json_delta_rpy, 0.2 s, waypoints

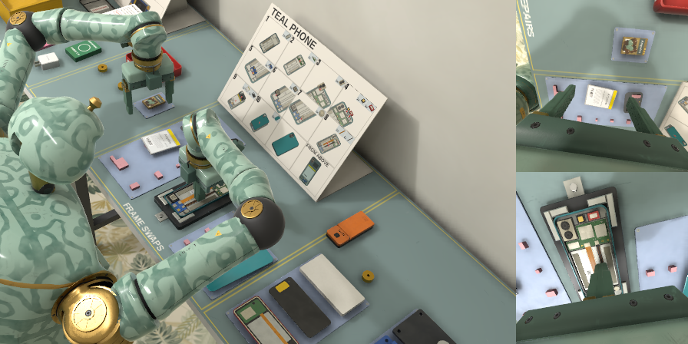R 518 -5 27, 0 0 -100, -1 -100 0, 0. L 543 250 104, 0 -1 -100, 99 -15 0, 91. Base. Camera -48 -757 1145, 48 48 -74, 78 -62 10

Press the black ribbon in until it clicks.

{"right": {"position": {"x": 0.7, "y": 0.1, "z": -2.6}, "rotation": {"roll": -0.2, "pitch": 0.3, "yaw": 0.1}}, "left": {"position": {"x": 1.7, "y": 0.0, "z": -0.5}, "rotation": {"roll": 0.0, "pitch": 0.1, "yaw": 0.0}}, "base": {"forward": 0.1, "left": 0.0, "turn_left": 0.0}}
